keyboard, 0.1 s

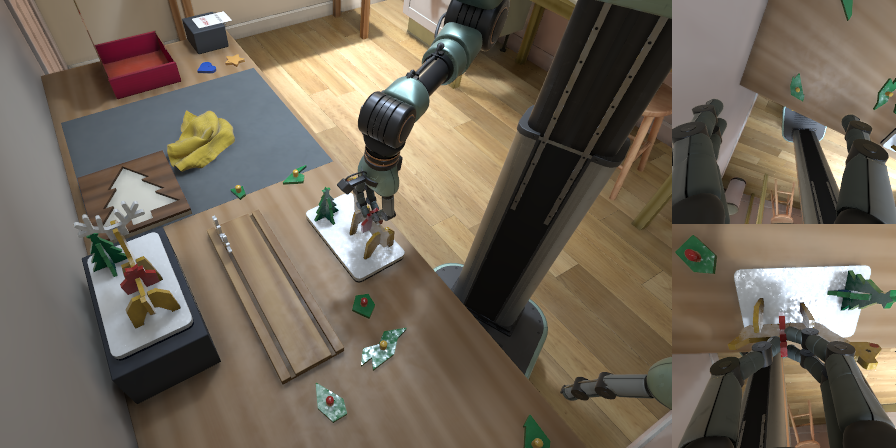R 76 652 580, -2 100 6, -55 -6 83, 0, tips 0 -10 145, 12 8 146, -12 7 147. L 339 516 137, 0 100 0, -81 0 58, 126, tips 0 75 145, 12 -74 147, -12 -74 147. Base. Camera 762, 0 76 64, 100 0 0

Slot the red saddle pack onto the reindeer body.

R> r2 x1 thumb 0 -19 12 index 0 15 8 middle 0 17 10
